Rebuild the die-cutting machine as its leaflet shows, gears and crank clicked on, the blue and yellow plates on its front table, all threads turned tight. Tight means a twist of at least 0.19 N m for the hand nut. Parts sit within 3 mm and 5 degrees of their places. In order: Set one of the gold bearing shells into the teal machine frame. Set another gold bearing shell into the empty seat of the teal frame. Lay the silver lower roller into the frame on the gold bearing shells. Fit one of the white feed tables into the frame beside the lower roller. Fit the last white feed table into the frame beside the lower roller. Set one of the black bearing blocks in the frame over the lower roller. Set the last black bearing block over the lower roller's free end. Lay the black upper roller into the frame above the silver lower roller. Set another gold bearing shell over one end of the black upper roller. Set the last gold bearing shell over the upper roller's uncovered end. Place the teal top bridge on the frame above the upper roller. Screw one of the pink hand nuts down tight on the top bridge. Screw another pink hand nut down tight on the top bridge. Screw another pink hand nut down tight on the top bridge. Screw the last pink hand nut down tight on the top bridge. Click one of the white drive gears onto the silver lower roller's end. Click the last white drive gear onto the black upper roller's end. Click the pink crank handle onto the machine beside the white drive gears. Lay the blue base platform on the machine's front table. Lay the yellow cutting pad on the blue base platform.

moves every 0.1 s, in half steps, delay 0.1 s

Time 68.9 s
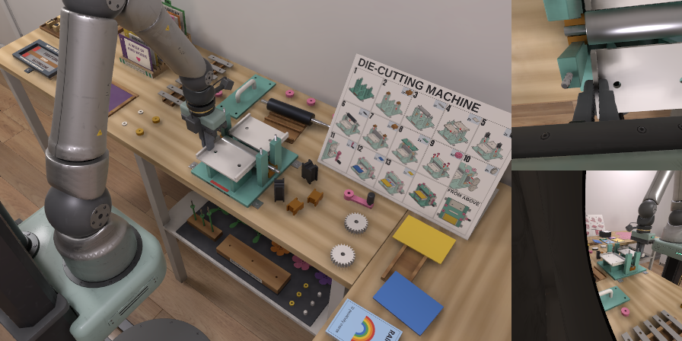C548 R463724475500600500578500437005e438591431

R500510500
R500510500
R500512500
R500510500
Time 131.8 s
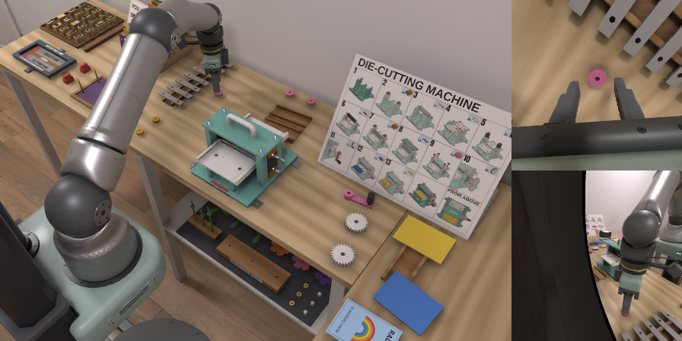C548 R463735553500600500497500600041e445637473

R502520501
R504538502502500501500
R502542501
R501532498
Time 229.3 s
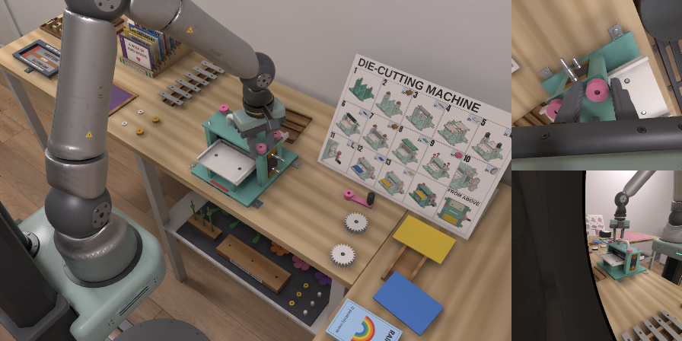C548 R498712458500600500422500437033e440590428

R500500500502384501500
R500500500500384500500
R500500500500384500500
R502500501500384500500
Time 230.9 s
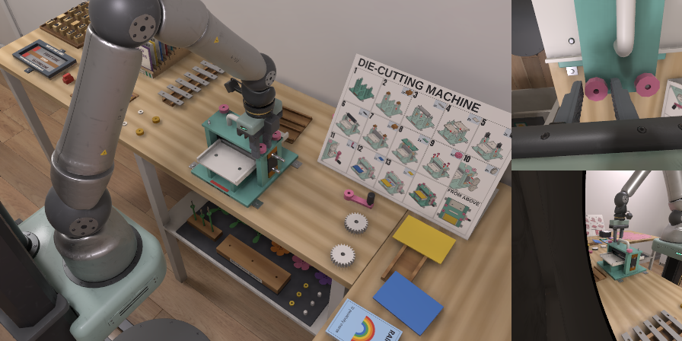C548 R498712458500600500548500588033e454590410

R500500500500572500500
R499500502500610500500
R499500502500616500500
R501500503500616500500
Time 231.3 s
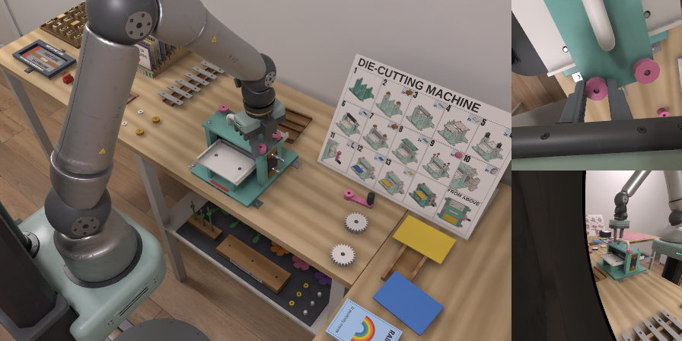C548 R498712458499600500593501537025e451590414

R501500503500618500500
R501500503500618500500
R504500502500616500500
R504500502500618500500
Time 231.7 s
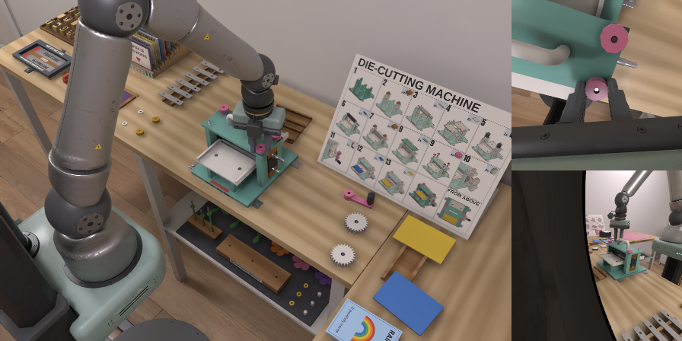C548 R497712458500600500587501451025e448589418

R504500502500618500500
R504500502500618500500
R504500500500618500500
R504500500500618500500
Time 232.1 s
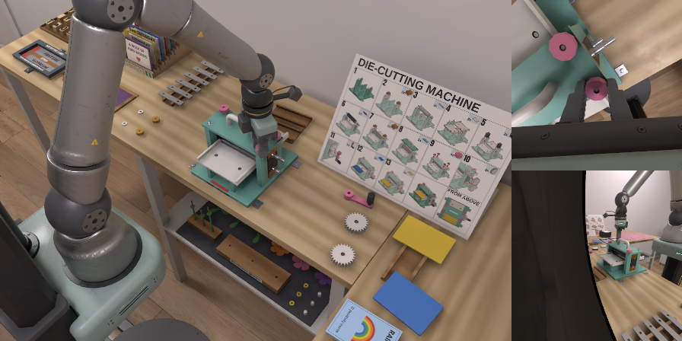C548 R497712458500600500516500401025e444589422

R504500500498618499500
R505500498498618499500
R505500498498616499500
R504500497498616499500
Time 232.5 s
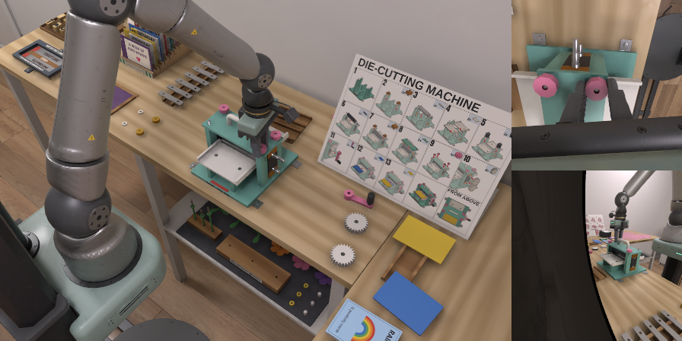C548 R497712459499600500433500426025e441590427

R504500497498618499500
R504500497498618499500
R502500496498618499500
R502498496498618499500
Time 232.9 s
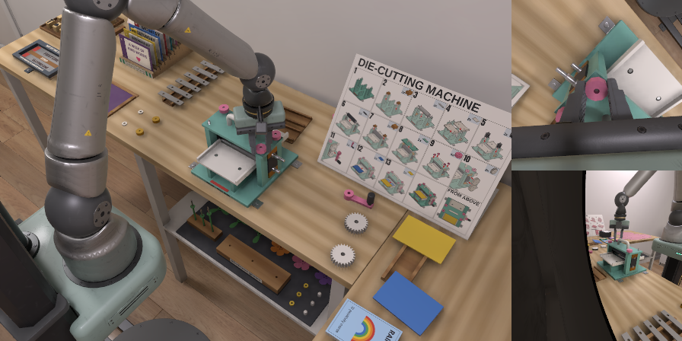C548 R498712459500600500400500506025e437592432

R502498496498618499500
R502498496498618499500
R500498496498610499500
R499498497500566500500
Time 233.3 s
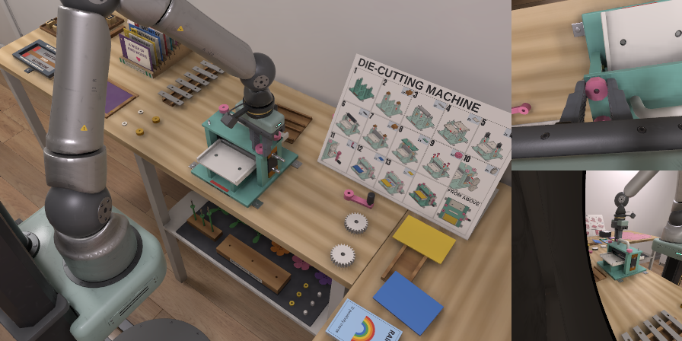C548 R498712459500600500441500581025e432594439

R499498497500522500500
hold
hold
R499498497498452499510
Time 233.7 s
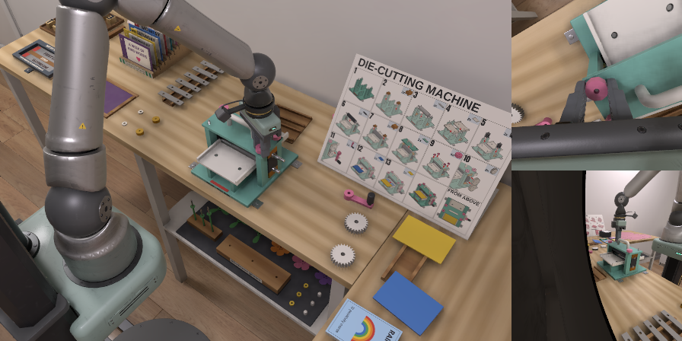C548 R498712458500600500449500586025e431595440

R499498497498404499509
R500500500500388500500
R500502500499388502500
R500500500500388500500
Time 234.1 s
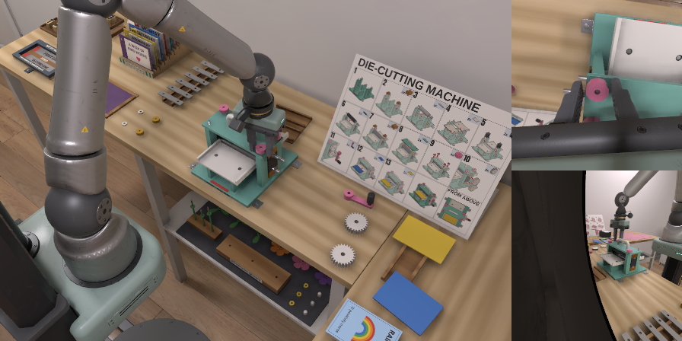C548 R498712458500600499403500525034e436592434

R500498500500390500500
R500500500500390500500
R500500500500388500500
R500500500500388500500
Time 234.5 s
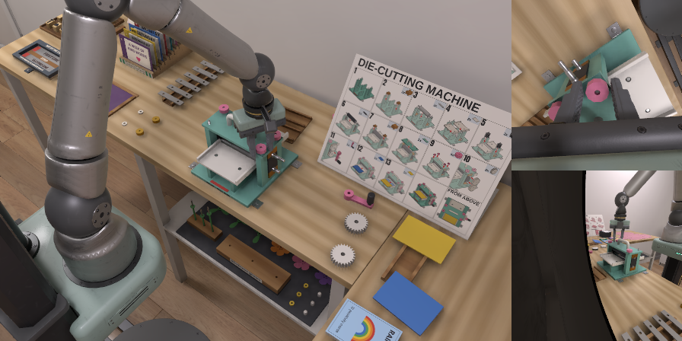C548 R498712458501600500418500443034e440590428

R500500500500390500500
R500500500499390502500
R501500498499388502500
R500500500500388500500
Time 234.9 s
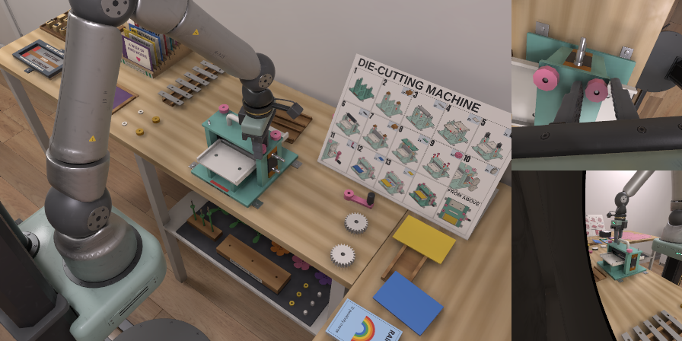C548 R498712458500600500490500401034e443590424

R500500500500390500500
R500500500500390500500
R500500500500388500500
R500500500500388500500
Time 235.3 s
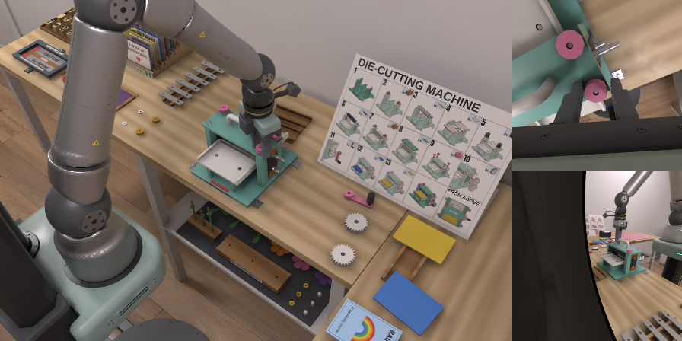C548 R498712458500600500569500427034e447589419

R500500500500390500500
R500502500499390502500
R500500500499388502500
R502500501500388500500
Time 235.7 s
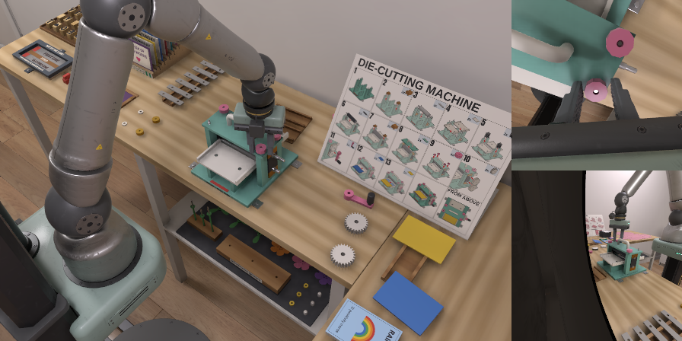C548 R498712458499600500600501504034e450590415

R500500500500388500500
R498500499500388500500
R500500500502390501500
R500500500500390500500
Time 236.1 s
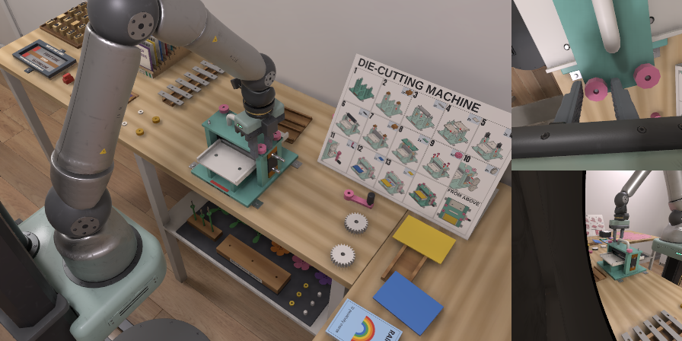C548 R498712458499600500562500578034e454590411

R500500500500404500483
R499502502500480500500
R500502500500560500500
R502502501500594500500
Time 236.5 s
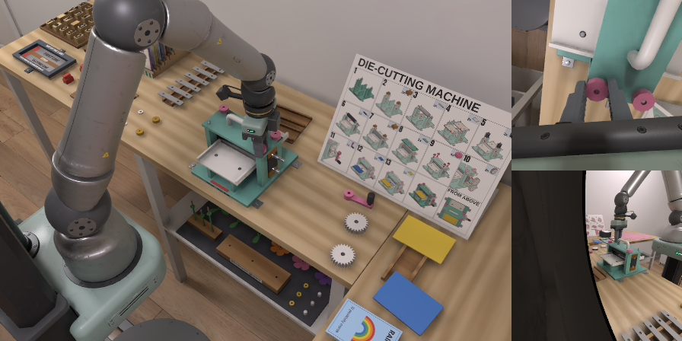C548 R498712458500600500547501588024e455590410

R502502501500600500500
R502502501500602500500
R502502501500602500490
R502500501500602500500
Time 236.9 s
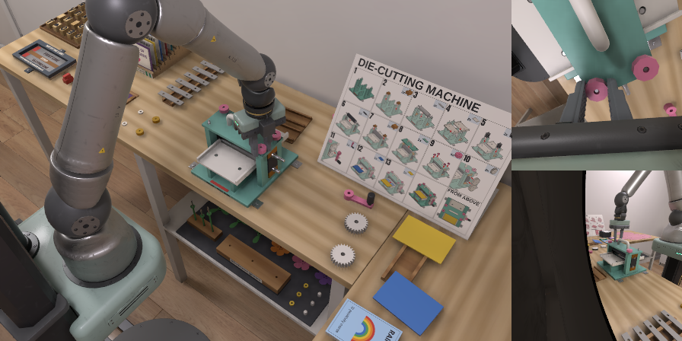C548 R498712458499600500595501531024e451590414

R502500501500602500500
R502500501500602500500
R502500501500602500500
R502500501500602500500
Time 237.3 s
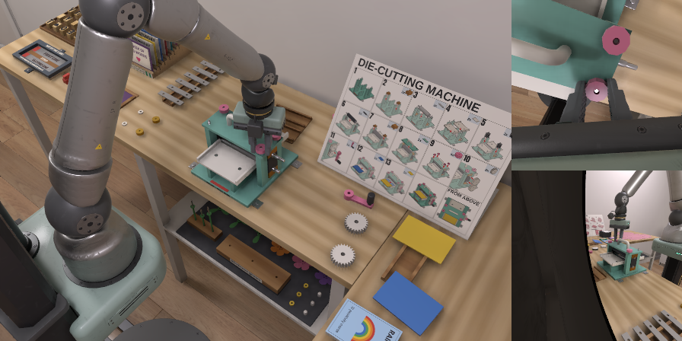C548 R498712458499600500590501456024e448589418

R502500501498602499500
R503500499498602499500
R503500499500594500500
R503500499500560500500
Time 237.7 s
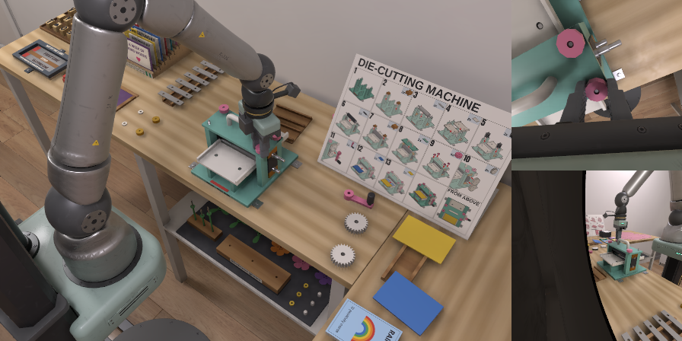C548 R498712458500600500536500407024e445590421

hold
hold
hold
R503500499500546500500
